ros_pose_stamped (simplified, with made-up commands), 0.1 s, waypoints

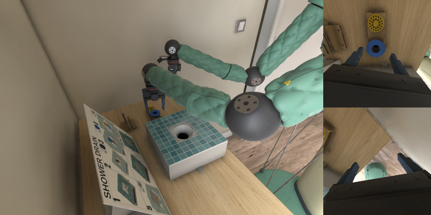R 807 -223 120, 0 0 -100, 0 -100 0, 110. L 877 10 78, 0 0 -100, -93 -38 0, 76. Base. Camera 666 715 611, 20 -79 -58, -98 -19 -7
right_pose: {position: {x: 0.8071, y: -0.2225, z: 0.1203}, orientation: {x: 1.000, y: 0.000, z: -0.001, w: 0.001}}
right_gripper: {position: 0.1100}
left_pose: {position: {x: 0.8775, y: 0.0099, z: 0.0782}, orientation: {x: -0.830, y: 0.558, z: 0.000, w: 0.002}}
left_gripper: {position: 0.0762}
base: {forward: 0.0000, left: 0.0000, turn_left: 0.000}

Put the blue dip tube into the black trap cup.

right_pose: {position: {x: 0.8072, y: -0.2228, z: 0.1201}, orientation: {x: 1.000, y: 0.000, z: 0.000, w: 0.001}}
left_pose: {position: {x: 0.8784, y: 0.0103, z: 0.0755}, orientation: {x: -0.830, y: 0.558, z: 0.000, w: 0.002}}
base: {forward: -0.0002, left: 0.0004, turn_left: 0.000}
